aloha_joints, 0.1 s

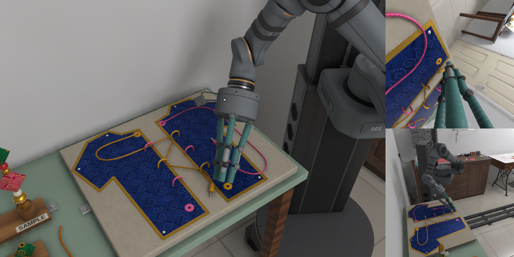R joints 3 118 44 107 38 70 44, 231 -392 43, 70 -24 -67, 60 71 37, 22. Torso joints 654. Base. Camera 801 -478 715, -74 2 -67, 5 100 -2
[0.058, 2.067, 0.771, 1.875, 0.666, 1.213, 0.765, 0.17, 0.654, 0.000, 0.000, 0.000]

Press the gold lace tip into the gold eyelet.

[0.137, 1.972, 0.845, 1.753, 0.569, 1.283, 0.763, 0.17, 0.654, 0.000, 0.000, 0.000]
